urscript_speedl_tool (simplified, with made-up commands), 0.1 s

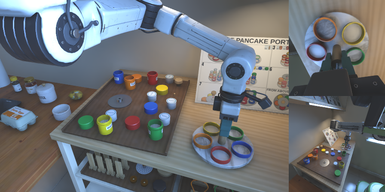R 239 458 497, 0 100 0, 35 0 94, 25. Base. Camera 531, -3 54 84, 100 5 0

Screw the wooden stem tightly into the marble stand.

speedl(in_tool([-0.002, -0.002, 0.003, 0.00, 0.00, 0.00]), a=5)
rq_move(147)
set_base([0.000, 0.000, 0.00])
